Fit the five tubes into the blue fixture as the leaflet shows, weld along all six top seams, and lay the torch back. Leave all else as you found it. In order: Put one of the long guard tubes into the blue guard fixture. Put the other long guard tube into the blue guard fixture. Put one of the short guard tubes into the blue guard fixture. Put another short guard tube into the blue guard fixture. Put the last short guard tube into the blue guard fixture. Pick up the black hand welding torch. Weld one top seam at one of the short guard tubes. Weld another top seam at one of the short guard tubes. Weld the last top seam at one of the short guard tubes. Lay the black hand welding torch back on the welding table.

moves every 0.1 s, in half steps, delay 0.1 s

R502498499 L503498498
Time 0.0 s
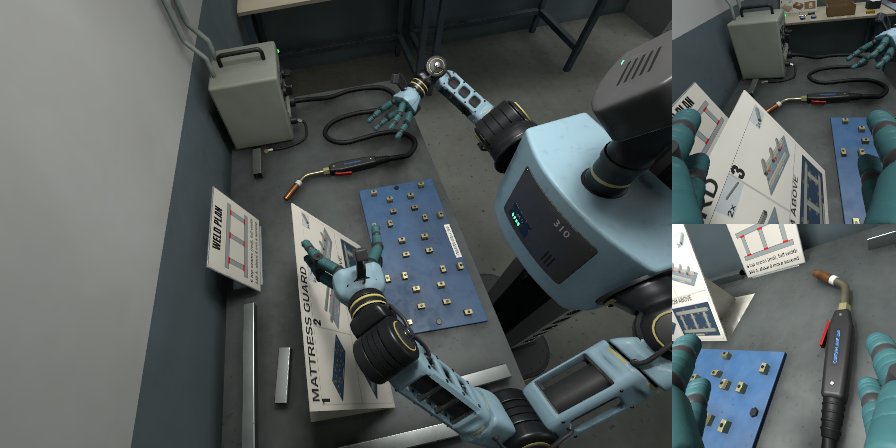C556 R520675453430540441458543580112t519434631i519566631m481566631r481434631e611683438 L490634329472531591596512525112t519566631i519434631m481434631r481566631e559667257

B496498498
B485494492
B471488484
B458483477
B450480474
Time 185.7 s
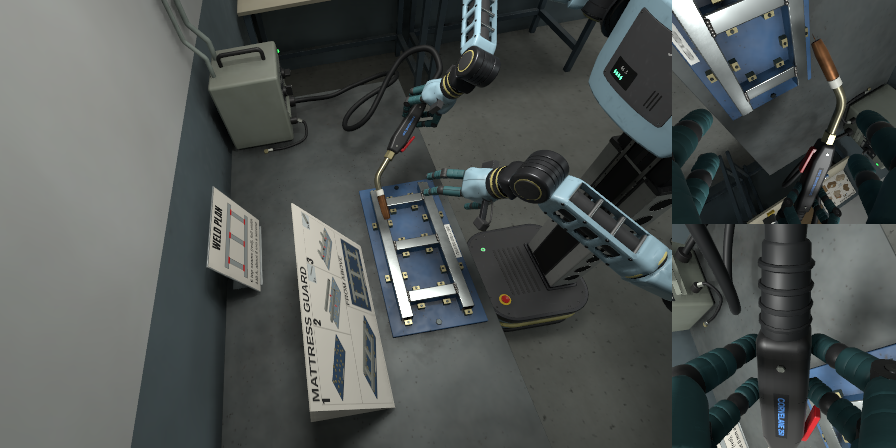C556 R537657442455582535575556466029t519479631i519524631m481522630r481477630e586591492 L550656366459580544413452505100t519558631i519442631m481442631r481558631e633631297

R456544532478532507500i501453470e499530508 L501538370459488498500
R456548528478534507500i501453470 L501538370459488498500
R456552525476534505500i501453470 L503538369459488498500
R454556519475534506500i501453470 L504536373459486498500
R452560515475534506500i501453470r500547463 L503536379460488497500
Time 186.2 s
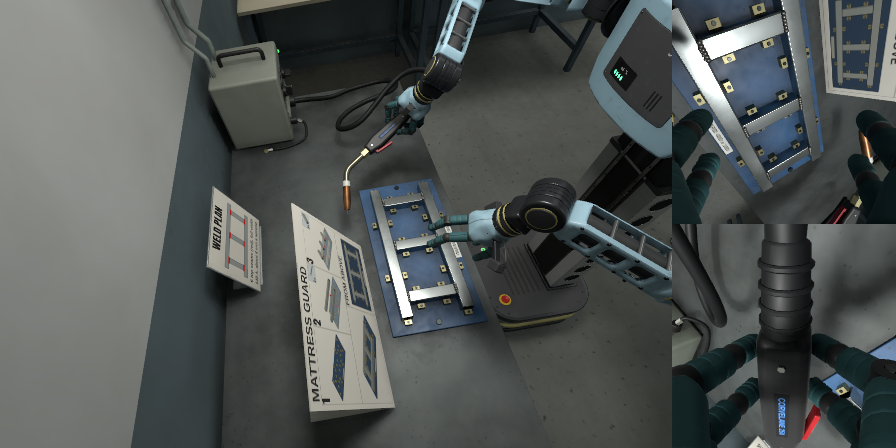C556 R528668448463588530564547439029t519479631i519524631m481522630r481477630e586597494 L549663340457589518411455511100t519558631i519442631m481442631r481558631e638626292

R451566511476534505500i501453470m500458478 L503526409469490498500
R450570509476534505500i501453470 L504514448
R449576505476534505500i501453470
R448582503474536505500i501453470
R448584501474534505500i501453470m500457477
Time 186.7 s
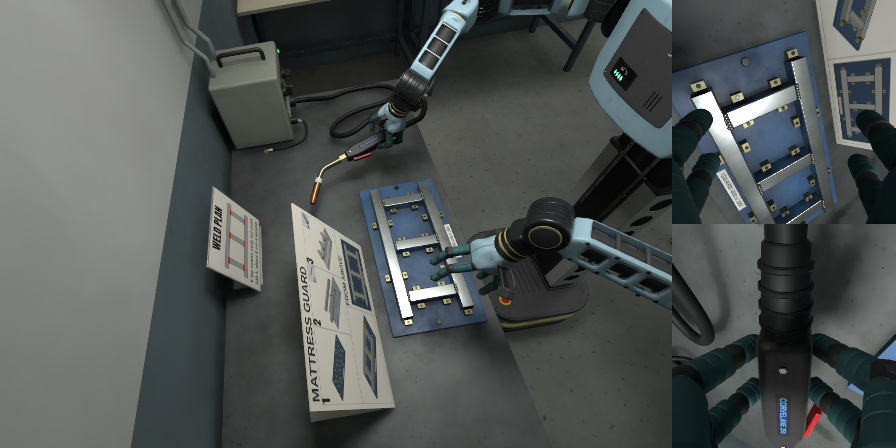C556 R515687450470594519541531414029t518479630i519524631m481523631r481478630e584610489 L549668326458591501410458513100t519558631i519442631m481442631r481558631e641624290

R449582498476532505500i501453470
R455566496481528504500t500529485i501453470
R466548495485522506500i501453470m500456476
R479524495489514505500
L503498500
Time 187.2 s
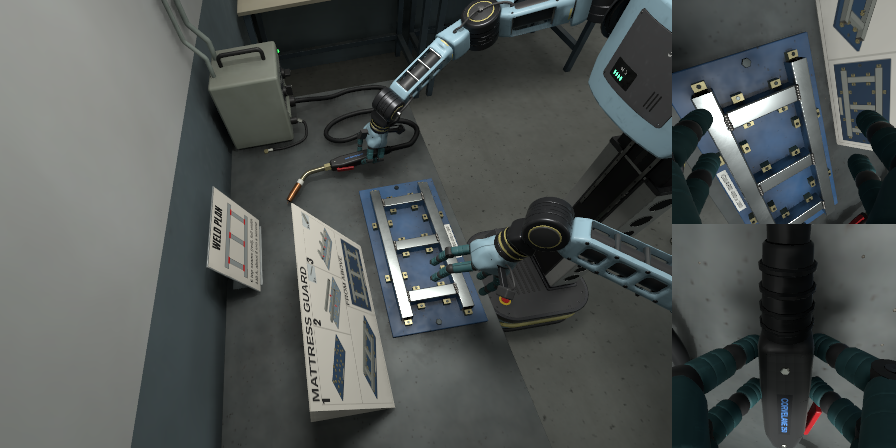C556 R505701450473596511523518404029t518479630i519524631m481524631r481478630e584619479 L549668326458591501410458513100t519558631i519442631m481442631r481558631e641624290

hold
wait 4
L504498502
hold
hold
hold
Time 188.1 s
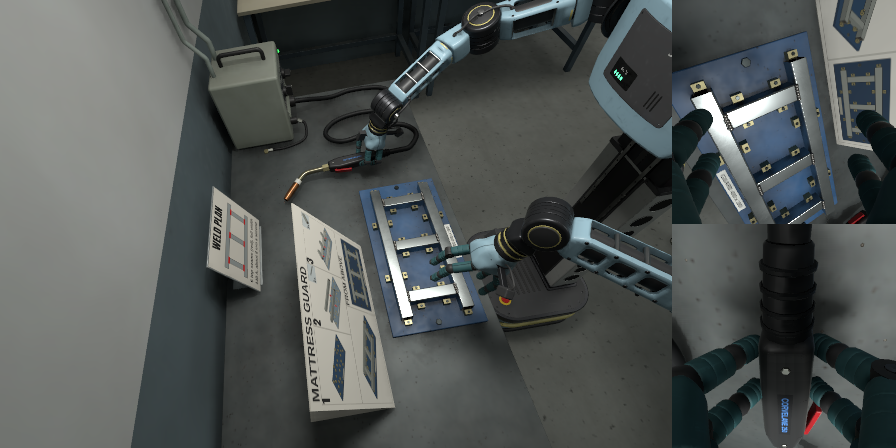C556 R505702449472596510521516404029t518480630i519524631m481524631r481479630e584621477 L549668326458591501410458513100t519558631i519442631m481442631r481558631e641625290

L503498500t500491500i500509500m500508500r500492500
Lt500487500i500513500m500512500r500488500
Lt500488500i500512500m500512500r500488500
L503498500t500495500i500510500m500511500r500489500
Lt500494500i500505500m500505500r500495500
Li500504500m500504500r500495500
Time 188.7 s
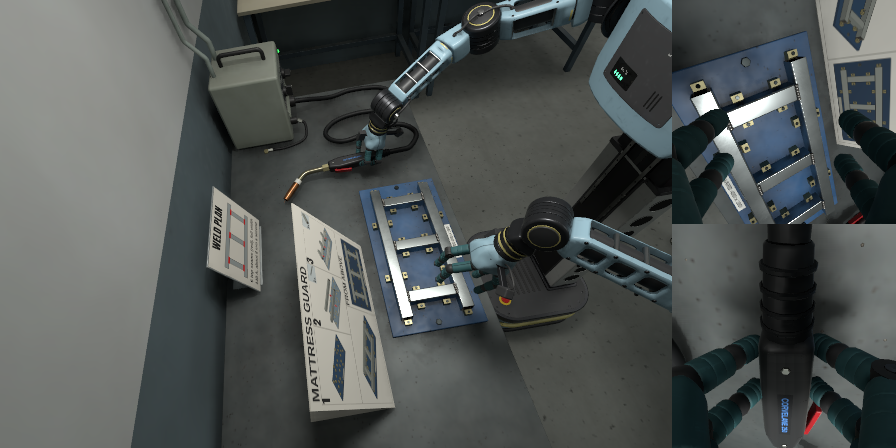C556 R505702449472596510521516404029t518480630i519524631m481524631r481479630e584621477 L549668326458591501410458513075t519546631i519455631m481454631r481546631e641625290

Rt500528487i501453470m500455475 Li500505500m500504500r500496500
Li500502500m500501500r500499500
R506486498504498502500 Lm500501500r500499500
R515466497512492503500t500528486i501453469m500455474
R526440495520482503500
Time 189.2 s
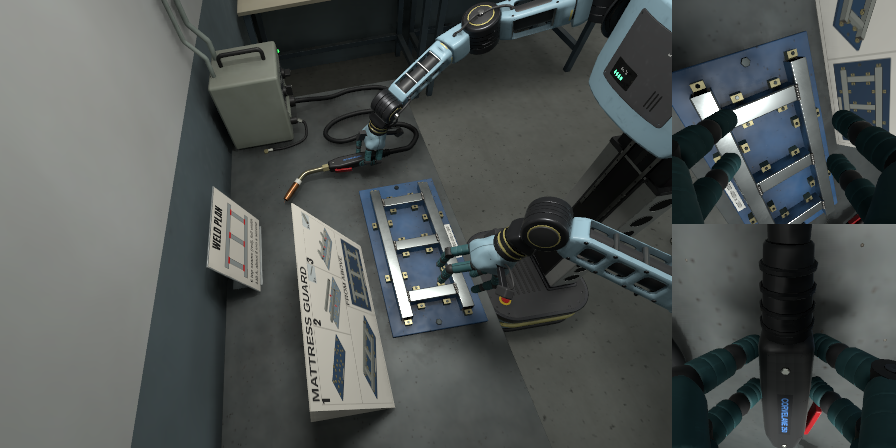C556 R505702449472596510521516404029t518479630i519524631m481524631r481478630e584621477 L549668326458591501410458513066t519541631i519459631m481459631r481541631e641625290

R546414499527474503500
R560396501530468500500e497432550
R569390499532464499500e503426548
R569396496532462499500e504432536
R567404493532462499500
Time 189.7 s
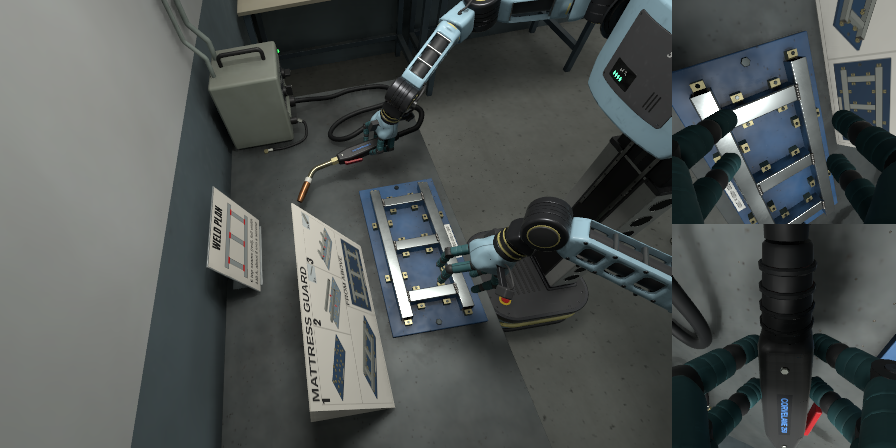C556 R515684449469592521541534415029t518479630i519524631m481523631r481478630e584606489 L549668326458591501410458513065t519541631i519459631m481459631r481541631e641625290

R566414489533462498500
R565418487534462500500
R564424483534462500500
R562428479534462502500
R561432475536460501500
